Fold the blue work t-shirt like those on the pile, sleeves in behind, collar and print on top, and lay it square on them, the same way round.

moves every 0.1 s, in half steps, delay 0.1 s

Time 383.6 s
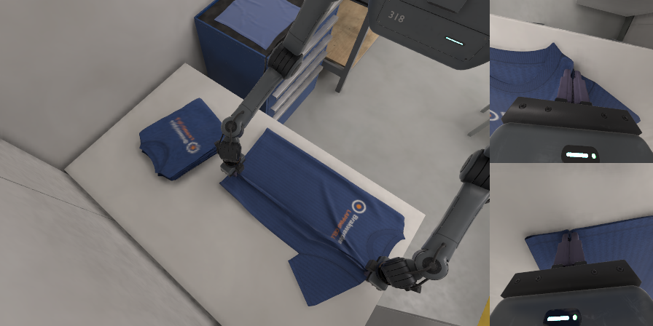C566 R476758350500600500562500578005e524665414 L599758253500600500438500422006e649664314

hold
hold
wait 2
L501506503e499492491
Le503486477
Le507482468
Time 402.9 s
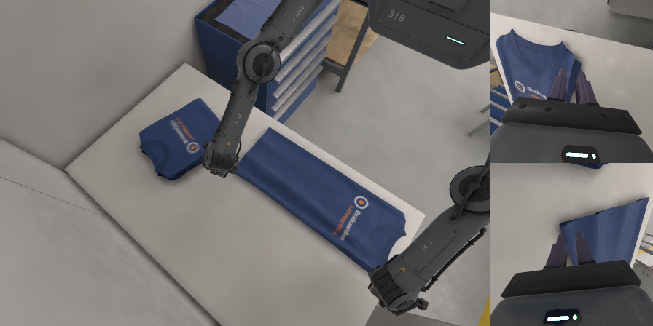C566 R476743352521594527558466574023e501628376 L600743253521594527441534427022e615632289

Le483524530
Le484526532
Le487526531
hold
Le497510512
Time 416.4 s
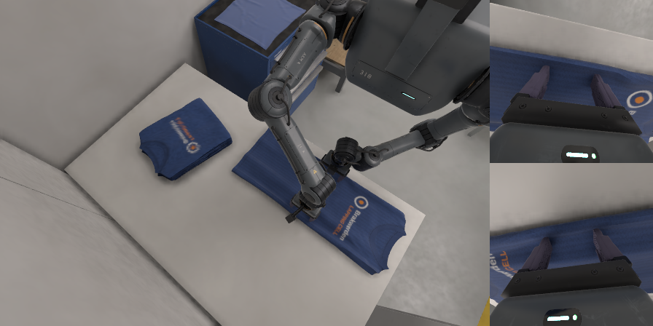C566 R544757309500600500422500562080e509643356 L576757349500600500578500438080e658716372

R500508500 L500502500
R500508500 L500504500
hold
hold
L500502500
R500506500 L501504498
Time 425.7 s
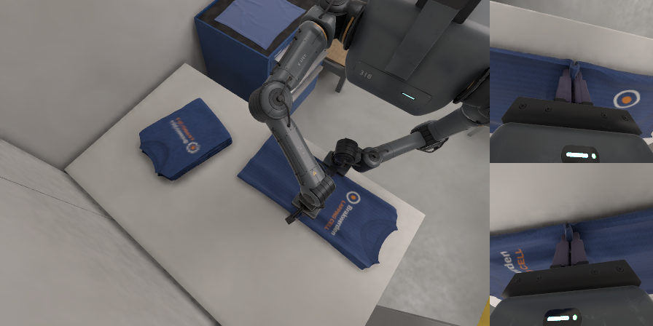C566 R544758308500600500422500562008e509644356 L576758349500600500578500438009e659717371

R500490504e503488499 L501490503501500498497e501482498
R499482502e503478499 L501480503500500500497e501474498
R500472500e503470499 L502470501500500500497e503468499
R500462500e500462500 L500462500500500500497e501462498
R500456500e500458500 L498456499e499458502
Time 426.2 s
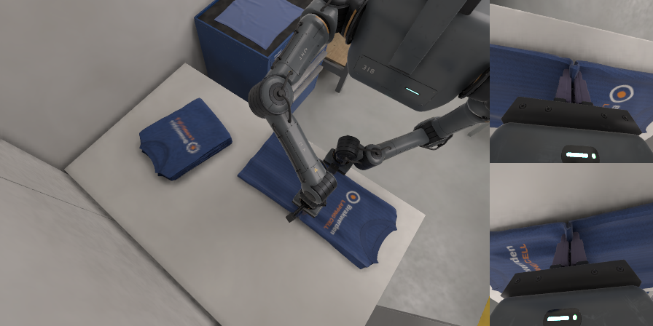C566 R544752309500600500422500562008e509639356 L576752349500600500578500438009e659712371

R498450499e498454499 L500450500500500500497e496458505
R500452500e498456499 L500452500e498460504
R500456500e500458500 L500456500500500500497e499460502
R500460500e500460500 L500460500e498460499
R500460500e500460500 L500460500e500460500
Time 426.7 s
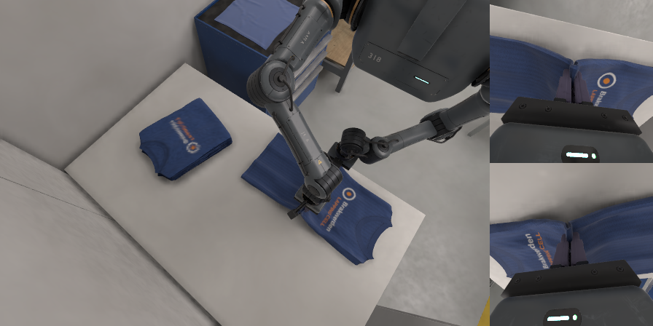C566 R544739309500600500422500562008e508627357 L576739349500600501579500438009e658700372

R500464500e503464499 L500464500e499460497
R500462500e503462499 L500462500e499460497
R500458500e500460500 L500458500e498460499
R500460500e500460500 L500458500e500460500
R500460500e500460500 L500458500e500460500
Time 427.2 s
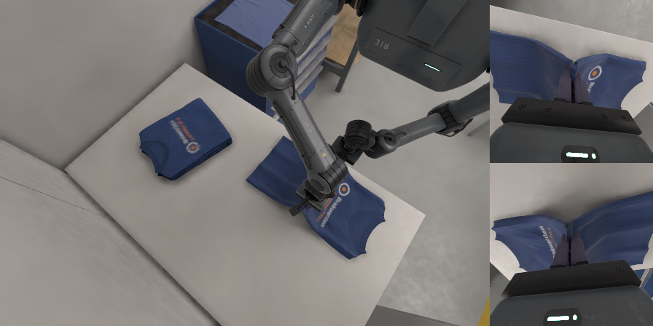C566 R544728309500600500422500562008e508616357 L576728349500600501579500438009e658689372

R500460500e500460500 L500460500e499460497
R500460500e501460498 L500462500e499460497
R500462500e503462499 L500464500e499460497
R501458498e500460500 L501460498e498460499
R500458500e500460500 L501458498e498460499
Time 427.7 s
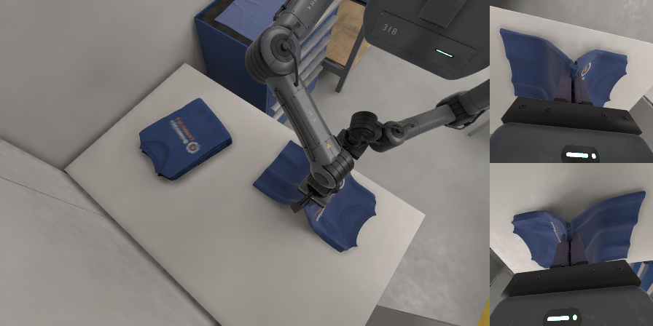C566 R544717309500600500422500562008e508605357 L576717349500600501579500438009e658678372

R498462499e500460500 L500460500e501460498
R500460500e500460500 L499460502e500460500
R502460501e500460500 L500460500e498460499
R500458500e500458500 L500458500e498460499
R498462499e501460498 L500460500e501460498
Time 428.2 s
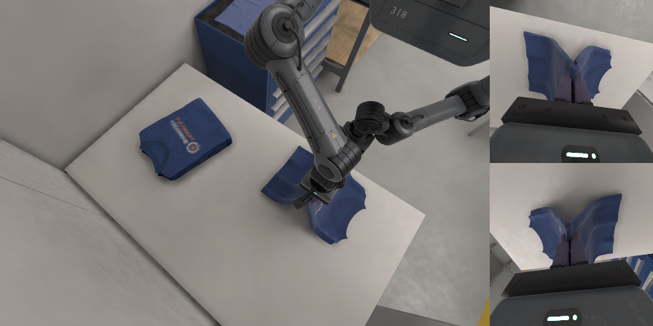C566 R544707309500600500422500562008e508593357 L576707349500600501579500438009e658667372

R500460500e500460500 L500460500e500460500
R500460500e500460500 L500460500e498460499
R500460500e500460500 L500460500e500460500
R500460500e500462500 L500462500e501460498
R500460500e500460500 L500462500e501460498
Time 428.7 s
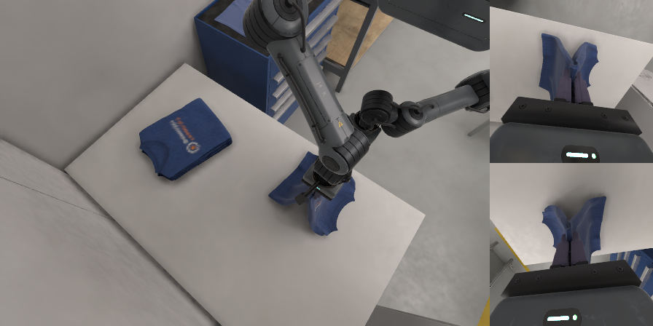C566 R544695309500600500422500562008e508582357 L576695349500600501579501438009e658656372

R500460500e501460498 L500460500e498460499
R500460500e501460498 L500458500e500460500
R500460500e500460500 L500460500e500460500
R500460500e500460500 L500462500e500460500
R500462500e503462499 L501464498e501460498
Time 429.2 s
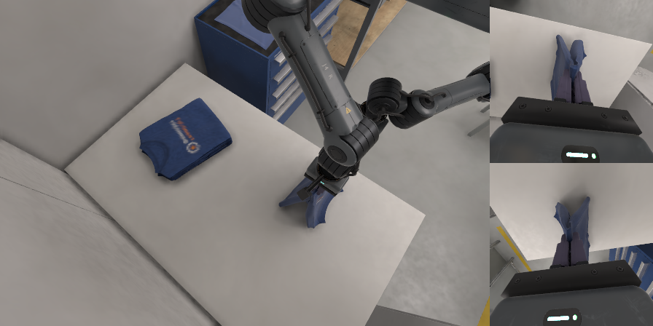C566 R544684309500600500422500562008e508571357 L576684349500600501579500438009e658645371

R500468500e503466499 L501468498e502460494
R500476500e503474499 L500476500e503468493
R500484500e503484499 L500484500e502480496
R500492500 L502492501e500492500
hold
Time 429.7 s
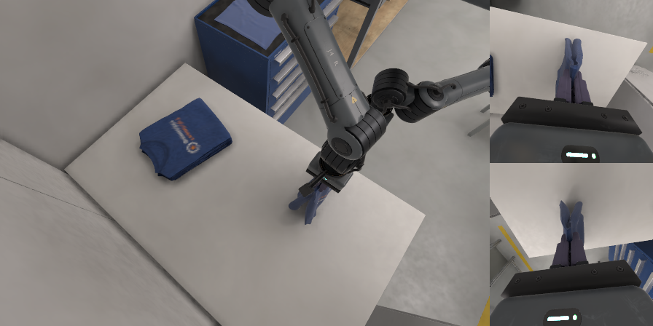C566 R544678309500600500422500562008e509563356 L576678349500600500579500438009e659635370

hold
hold
hold
hold
hold
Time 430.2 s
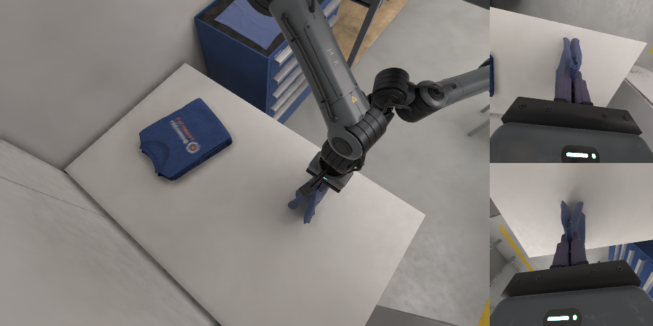C566 R544677309500600500422500562008e509563356 L576677349500600501579500438009e659635370

hold
hold
hold
hold
hold
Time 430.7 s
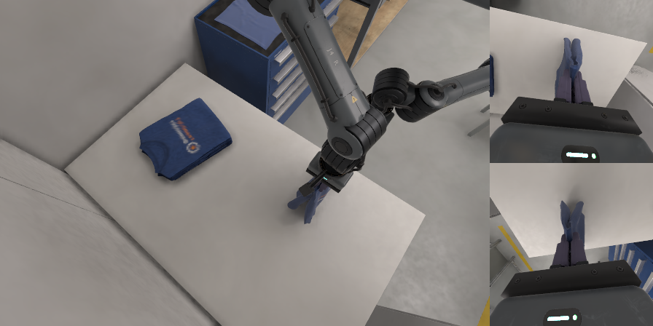C566 R544677309500600500422500562008e509563356 L576677349500600501579500438009e659635371

hold
hold
hold
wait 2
R498498499 L500498500498502499500
R496498498500502500500 L498498499498504499500
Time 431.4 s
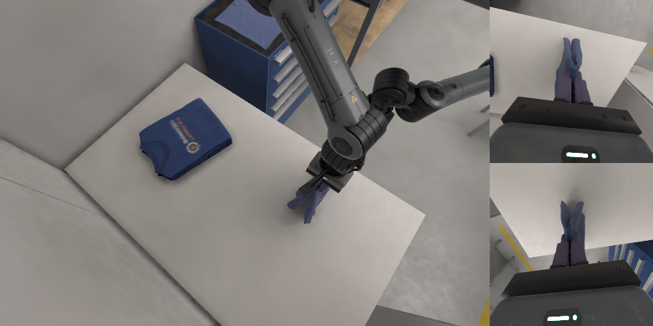C566 R544677309500600500422500562008e509563356 L576677349500600500578500438009e659635371

R490500498500504500500 L498500495498506499500
R487500499500506500500 L497500492498506499500
R483498499500508500500 L496498490499508497500
R478498500498512499500 L492498488501512498500
R472498499498514499500 L490498483498514499500
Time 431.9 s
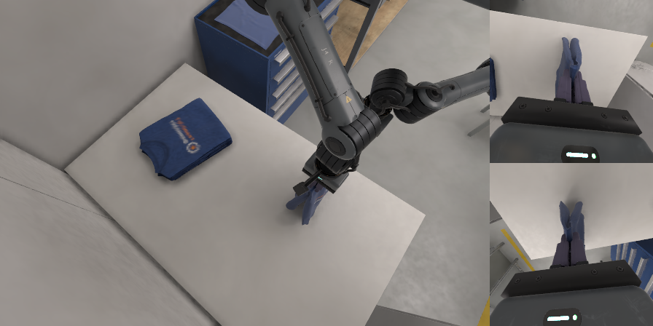C566 R541677308500600500425500566008e508563357 L575677347501600499574499433009e657636370

R472498499499514497500 L491498481498514499500
R468498499497518497500 L490498478497518497500
R462498502497520497500 L486498477497520497500
R458498502496520498500 L482496471496522498500
R457496499496522498500 L481496468497522497497
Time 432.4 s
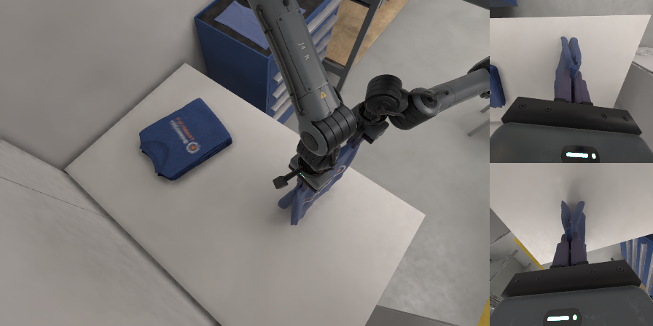C566 R532677309502600497437504578008e501564362 L572677341502600497562496422009e652636368

R454496502495526496500 L478496465495524496500
R452496501493528495497 L477496462493526497500
R451496503493526497500 L473494461493528497500
R451496503493526497500 L471494460493528497500
R450494501493526497500 L468494458491526496500e463498469
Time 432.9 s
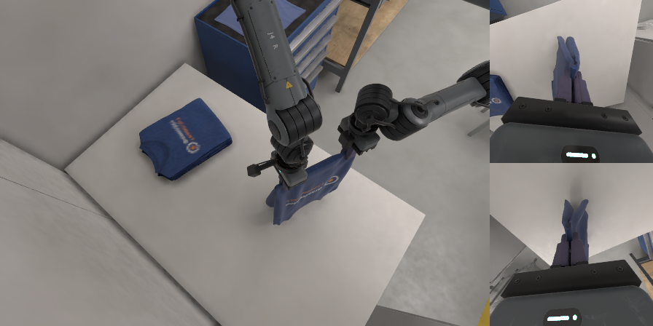C566 R519676309504600491457510590008e493564371 L565676331504599491542490410009e644637362

R452494500491526496500 L469494459491526496500
R452494500491524496500 L467494460491524496500
R454496502491524496500e475496533 L466494462490524498497
R455494499488522497500 L464494461490522498500
R458492497487520499500 L464494461488520497500
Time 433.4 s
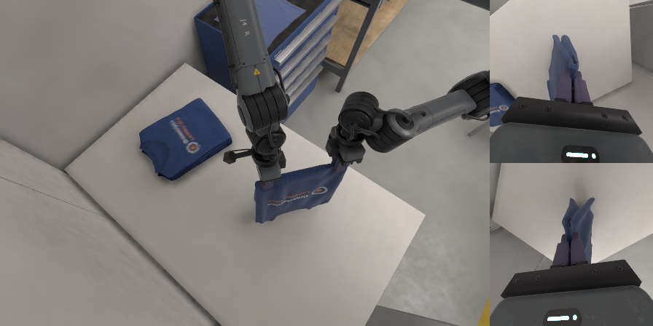C566 R506674309504598481480519596008e486564380 L556674320504598481520481404009e635636352

R458492497487520499500 L463492465487518499500
R458494496488518497500 L463494465489518500500
R461494495488516497500 L461494469489516500500
R460492492487514499500 L462492467487514499500
R460492492487514501500 L461492469487514499500
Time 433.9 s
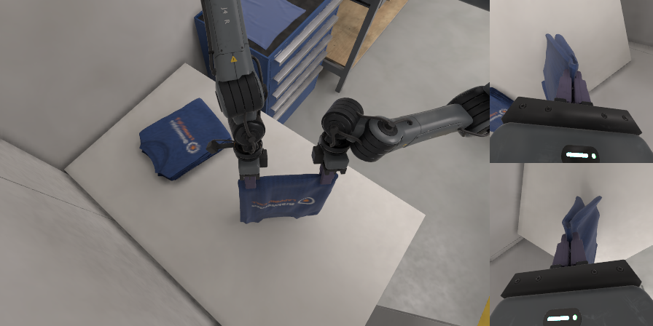C566 R494673308502595470496530595008e480565389 L546673311501595470504470405008e628634339

R460494492487514501500 L460492470487514501500
R460492492487512501500 L460492472487512501500
R463492491485512500500 L460492470487512501500
R461492490483512499500 L460490472486512503500e472464447
R463492491482512501500 L460490470484512502500e472460447
